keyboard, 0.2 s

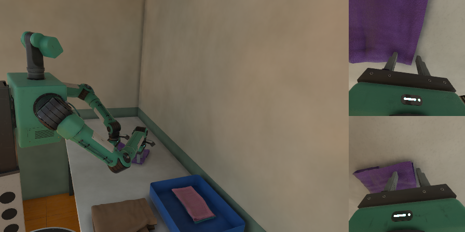R -147 854 1532, 2 99 11, -18 11 -98, 53. L -331 856 1565, 2 100 9, -20 9 -98, 52. Base. Camera 889, 3 32 95, 99 -11 0

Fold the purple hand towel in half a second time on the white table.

R> f6 L> f5 w1
